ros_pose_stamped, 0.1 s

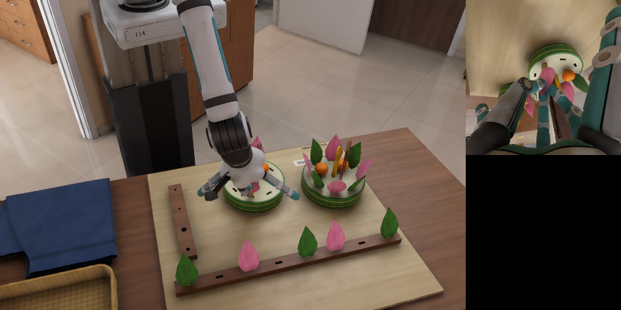R 614 48 135, -25 33 -91, -76 51 40, 5, tips 0 -7 147, 113 -36 129, 7 10 147, -7 9 147, -112 -36 130. Base. Camera 1191 -288 818, -67 34 -67, 46 89 -1
pose: {position: {x: 0.6135, y: 0.0478, z: 0.1351}, orientation: {x: 0.448, y: -0.868, z: -0.211, w: 0.037}}
gripper: {position: 0.0046}
thumb: {thumb_x: 0.0000, thumb_y: -0.0073, thumb_z: 0.1465}
index: {index_x: 0.1128, index_y: -0.0363, index_z: 0.1293}
middle: {middle_x: 0.0066, middle_y: 0.0099, middle_z: 0.1468}
ring: {ring_x: -0.0069, ring_y: 0.0095, ring_z: 0.1467}
little: {little_x: -0.1121, little_y: -0.0363, little_z: 0.1299}
base: {forward: 0.0000, left: 0.0000, turn_left: 0.000}

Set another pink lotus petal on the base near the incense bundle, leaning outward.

pose: {position: {x: 0.6131, y: 0.0501, z: 0.1292}, orientation: {x: 0.449, y: -0.867, z: -0.212, w: 0.038}}
gripper: {position: 0.0000}
thumb: {thumb_x: 0.0000, thumb_y: -0.0002, thumb_z: 0.1424}
index: {index_x: 0.1131, index_y: -0.0364, index_z: 0.1295}
middle: {middle_x: 0.0033, middle_y: 0.0055, middle_z: 0.1440}
ring: {ring_x: -0.0037, ring_y: 0.0042, ring_z: 0.1437}
little: {little_x: -0.1138, little_y: -0.0370, little_z: 0.1281}
base: {forward: -0.0001, left: 0.0000, turn_left: 0.000}
